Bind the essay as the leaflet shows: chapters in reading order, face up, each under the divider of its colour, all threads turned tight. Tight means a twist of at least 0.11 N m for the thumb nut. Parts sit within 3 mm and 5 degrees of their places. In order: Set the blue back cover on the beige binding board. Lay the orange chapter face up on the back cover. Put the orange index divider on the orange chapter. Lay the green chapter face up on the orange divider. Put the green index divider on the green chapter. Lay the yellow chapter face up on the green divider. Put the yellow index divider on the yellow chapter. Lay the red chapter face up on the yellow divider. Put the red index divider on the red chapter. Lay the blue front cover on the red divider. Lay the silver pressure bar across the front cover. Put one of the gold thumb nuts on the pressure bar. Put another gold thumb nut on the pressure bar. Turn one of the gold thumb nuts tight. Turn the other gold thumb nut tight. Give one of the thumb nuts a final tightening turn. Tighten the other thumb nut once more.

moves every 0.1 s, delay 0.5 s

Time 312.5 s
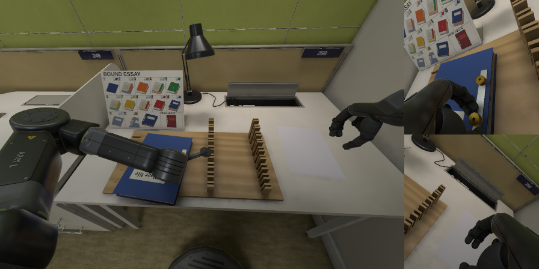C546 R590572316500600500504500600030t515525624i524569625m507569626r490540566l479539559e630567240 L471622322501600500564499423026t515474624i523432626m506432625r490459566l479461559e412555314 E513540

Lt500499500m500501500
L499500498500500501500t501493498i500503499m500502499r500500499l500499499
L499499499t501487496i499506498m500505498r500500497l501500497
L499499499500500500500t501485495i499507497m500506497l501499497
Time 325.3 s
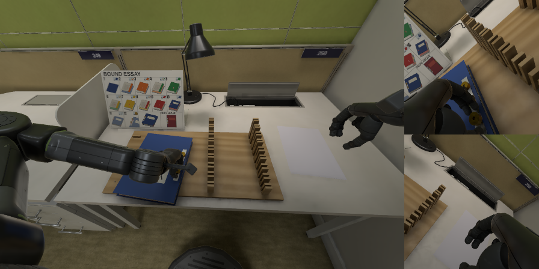C546 R590572316500600500504500600030t515525624i524569625m507569626r490540566l479539559e630567240 L471622322501600500514500401026t515474624i524432625m506433626r490460566l479461560e395554305 E513540

L499498499499460502500t500496500i500504500m500504500r499500500l500499500e534471510
L499498499499472501500t500501501i500502501l500500501e520483505
L499498500499484500500t500503501m500499501
Lt501496499i500500499m500501499r500500499l500500499
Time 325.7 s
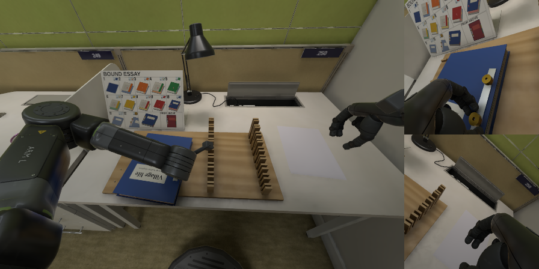C546 R590572316500600500504500600030t515525624i524569625m507569626r490540566l479539559e630567240 L471623322501600501572499430022t515472624i524434625m506435625r490460566l479461560e415553315 E513540

Lt501487496i499506498m500506497r500500497l501500497
L499500499t501484495i499507498m500507497
Lt501488497i499505499m500505499r500500497l501500497
Lt501488497i499505499r500500497
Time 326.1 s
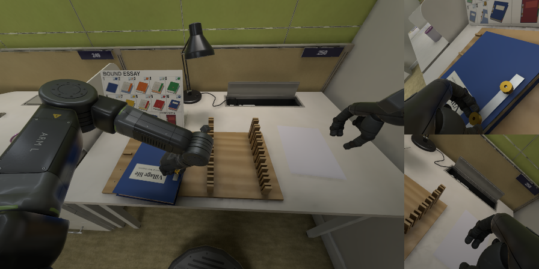C546 R589572315500600500504500600030t515525624i524569625m507569626r490540566l479539559e629567240 L471622322500600500595500468019t515471624i524437626m506437625r490460566l479461560e424545318 E513540

Ll500500498
L498500500r500500497l500500498
Lt502489497l500499498
hold
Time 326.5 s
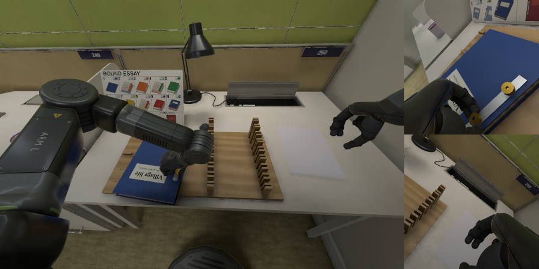C546 R589572315500600500504500600030t515525624i524569625m507569626r490540566l479539559e629567240 L471622322500600500595500468014t515468624i523438625m506439625r490460562l479461556e424545318 E513540

Lt502490497i500503499r500499498l500499498
Lt501491498m500503499r500499498l500499498
L498500499500506500500t501492498i500502499m500502499
L498500499500517500500r500499499l500499499
L498500500500530500500t501492498
L498500500500542500500t500491497r500499499e482486494
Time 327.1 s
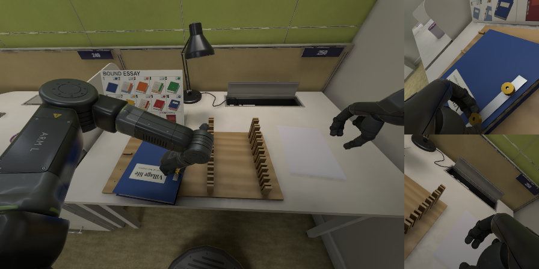C546 R590572315500600500504500600030t515525624i524569625m507569626r490540566l479539559e629567240 L471622322500600500595500468014t515469624i523439625m506439625r490460559l478459553e424545318 E513540

L498500500500549500500t500490497i499503499r500499499
L499500500500551499500t500489497e467485486
L499500499500551499500t500488497i499504499m500503499r500499499e455497480
L499500499500552499500t500487496e443511472
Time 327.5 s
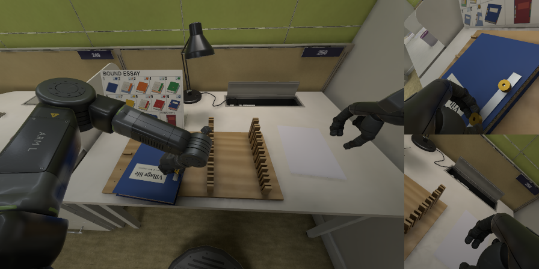C546 R589572315500600500504500600030t515525624i524569625m507569626r490540566l479539559e629567240 L471622322500600500585500447015t516469624i524439625m506440624r490459557l478458551e422544317 E513540

L499500499500551499500i500505499m500504499e438520464
L498500500501551500500t499488497
L498499500501550499500t499489497
L499500500500549499500t498490497
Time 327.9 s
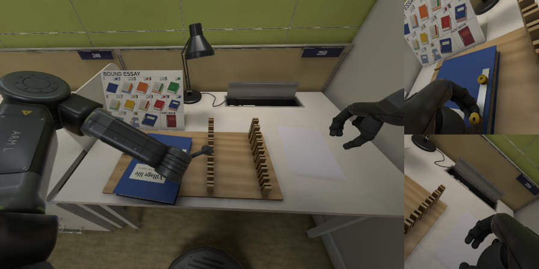C546 R589572316500600500504500600030t515525624i524569625m507569626r490540566l479539559e629567240 L471623323500600499527499404014t516468624i523438625m506440624r490458556l478458551e408540312 E513540

L499500500500544499500t498493498i499504499m499503499
Re500500501 L500500500500534499500t498494498e495484492
L500500499500525499500t498495499i499503499m500503499
L499500499500521499500
